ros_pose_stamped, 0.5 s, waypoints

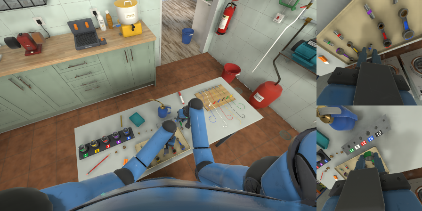R 500 -203 953, 15 20 -97, -5 -98 -21, 29. L 347 -82 892, -16 7 -98, -41 -91 0, 18. Base. Camera 102 -8 1725, 57 -6 -82, -11 -99 0
right_pose: {position: {x: 0.4996, y: -0.2035, z: 0.9528}, orientation: {x: -0.992, y: 0.033, z: -0.071, w: 0.102}}
right_gripper: {position: 0.0287}
left_pose: {position: {x: 0.3472, y: -0.0820, z: 0.8915}, orientation: {x: -0.974, y: 0.208, z: 0.085, w: 0.018}}
left_gripper: {position: 0.0182}
base: {forward: 0.0000, left: 0.0000, turn_left: 0.000}

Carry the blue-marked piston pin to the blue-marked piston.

right_pose: {position: {x: 0.4994, y: -0.2033, z: 0.9527}, orientation: {x: -0.992, y: 0.034, z: -0.070, w: 0.102}}
right_gripper: {position: 0.0000}
left_pose: {position: {x: 0.3364, y: -0.0859, z: 0.8812}, orientation: {x: -0.971, y: 0.221, z: 0.090, w: 0.021}}
base: {forward: -0.0001, left: -0.0001, turn_left: 0.000}
